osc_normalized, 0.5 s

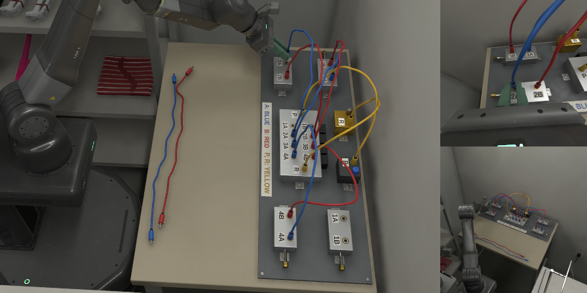R 712 269 877, 70 -1 -71, -1 -100 0, 11. Base. Camera 584 -811 1948, -3 57 -82, 100 5 0

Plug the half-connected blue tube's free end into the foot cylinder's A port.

[0.000, 0.000, 0.000, 0.000, 0.000, 0.000, 1.00, 0.000, 0.000, 0.000]
